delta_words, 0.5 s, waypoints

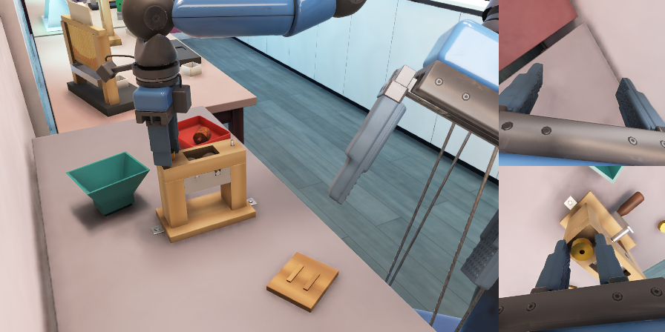R -141 349 632, 0 100 0, 13 0 99, 34. L 107 183 229, -50 81 -30, -85 -40 34, 94. Base. Camera 504, 0 51 86, 100 1 0

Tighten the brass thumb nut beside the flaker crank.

R right 0 ccw 22 close 19 L right 0 B500500500
